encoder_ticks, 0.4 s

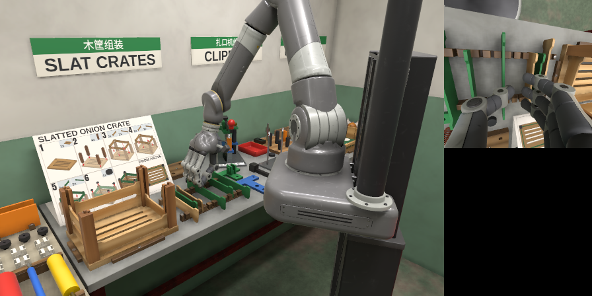R joints 62 27 36 133 -6 28 -97, 439 -125 87, 15 22 -96, 49 83 27, 13, tips 0 -19 175, 30 17 178, 0 17 178, -30 17 178. Torso joints 762. Base. Camera 54 801 570, 29 -89 -34, -95 -31 0
2749,2350,2455,3556,1981,2365,947,13,0,-19,175,30,17,178,0,17,178,-30,17,178,762,0,0,2048

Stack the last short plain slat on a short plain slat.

2820,2421,2530,3550,2074,2343,857,11,0,-19,175,30,16,179,0,16,179,-30,16,179,762,0,0,2048
